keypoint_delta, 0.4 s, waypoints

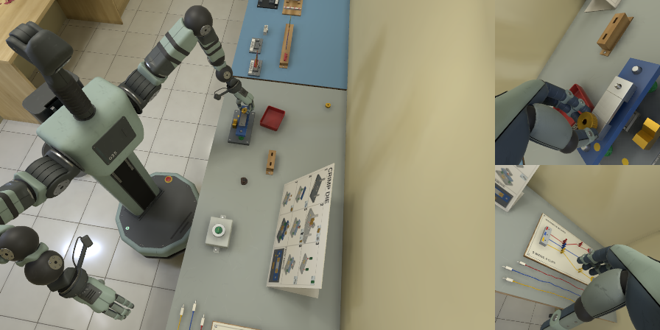R -345 854 62, 0 100 0, 83 0 -55, 81, tips 13 -10 103, 18 89 104, 3 90 105, -11 90 102. L -24 1137 852, -3 100 -2, -93 -2 37, 17, tips 13 -22 105, 21 -52 106, 5 -51 105, -8 -36 47. Base. Camera 1241, -1 89 45, 100 1 0

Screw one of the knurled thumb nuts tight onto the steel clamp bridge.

R501501499 L500501496529500511471499495t501478492i497515494m500508496r500500500 B500500500
